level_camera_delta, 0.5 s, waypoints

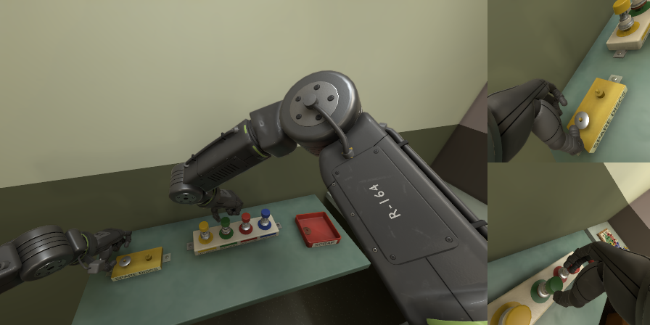R -50 445 380, 0 100 0, 81 0 59, 40, tips 12 13 104, 20 65 106, 5 66 105, -9 34 55, -18 33 50. L -329 500 287, 0 100 0, -14 0 -99, 23, tips 13 -14 90, 14 -64 92, 5 -37 62, -8 -34 55, -18 -33 50. Base. Camera 1317, 0 56 83, 100 0 0

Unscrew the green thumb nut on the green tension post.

R495527499500506500501t500500500i500500500m500500499r500500500l500500500 L500500500500500500501t500501500i500500500m500500499r500500500l500500500 B500500500
